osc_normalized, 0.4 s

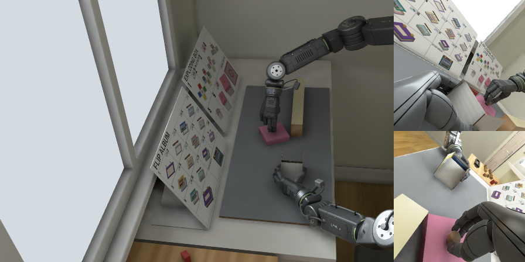R 562 -170 811, 0 0 -100, 7 100 0, 15, tips 13 25 104, 20 53 105, 6 51 105, -8 34 51, -18 33 45. L 476 41 816, 2 -100 -9, -100 -2 0, 68, tips 14 2 105, 17 -79 106, 3 -79 106, -10 -81 103, -24 -84 88. Base. Camera 391 1156 1901, 26 -73 -63, -96 -25 -10

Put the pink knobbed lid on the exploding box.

[-0.001, 0.003, 0.265, 0.000, 0.000, 0.000, 0.99, 0.000, 0.000, 0.000, 0.000, 0.000, 0.000, 0.000, 0.000, 0.000, 0.001, 0.003, -0.008, -0.003, 0.009, -0.010, 0.000, 0.000, 0.000, 0.000, 0.000, 0.000, -0.31, -0.008, 0.000, 0.000, 0.000, 0.000, 0.000, 0.000, 0.000, 0.000, 0.000, 0.000, 0.000, 0.000, 0.000, 0.000, 0.000, 0.000, 0.000]
